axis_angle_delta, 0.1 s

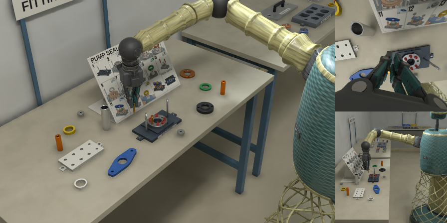R 788 -260 147, 1 0 -100, -92 -40 -1, 7. Base. Camera 632 1157 1112, 1 -81 -58, -100 -1 0

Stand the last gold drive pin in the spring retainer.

position: -4.5 -2.5 -0.7; rotation: 0.00 0.11 0.99 9.1
